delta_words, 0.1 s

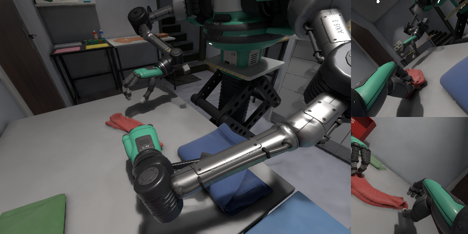R -157 264 515, -47 82 -33, -68 -58 -46, 40, tips 15 19 124, 21 74 125, 4 74 125, -13 75 122, -27 77 110. L -91 313 317, -21 81 55, 29 59 -75, 0, tips 14 -38 124, 21 -53 126, 3 -53 126, -13 -47 122, -27 -49 109. Base. Camera 487, -3 57 82, 100 5 0

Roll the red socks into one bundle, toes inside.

R right 0 close 1t500500500i500500500m500501500r500500500l500500500 L right 2 down 5 near 7 tipaway 1t505467484i498521490m502510495r500500500l500500500
